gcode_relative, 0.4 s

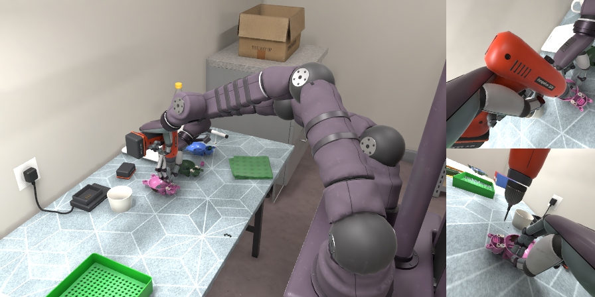R 733 -208 712, -4 40 -91, 49 81 34, 0, tips 15 34 139, 24 48 140, 7 49 141, -9 36 58, -23 35 52. L 707 -91 876, 17 17 -97, -94 31 -11, 0, tips 57 -44 129, 18 -23 101, 5 -25 73, -8 -21 68, -19 -20 78. Camera 85 770 1505, 35 -79 -50, -91 -42 2

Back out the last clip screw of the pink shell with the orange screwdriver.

T1 G91 G1 X1.4 Y-0.6 Z-2.5 A-0.3 B-0.2 C2.1 S0.0
T2 G91 G1 X5.5 Y-13.1 Z-19.7 A-0.1 B-0.2 C0.1 S0.0
